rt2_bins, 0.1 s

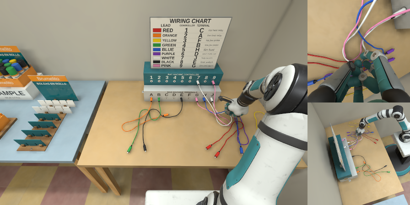R 568 -266 907, 24 -3 -97, 15 -99 7, 20, tips 0 24 107, 19 -7 146, 12 16 147, 5 -10 126, 23 9 80. Base. Head 0 45. Camera 23 185 1557, 71 0 -71, 0 -100 0

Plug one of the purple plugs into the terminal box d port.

0 143 115 127 128 128 128 208 128 128 128 128 128 128 128 128 128 128 128 128 128 128 128 128 128 128 128 128
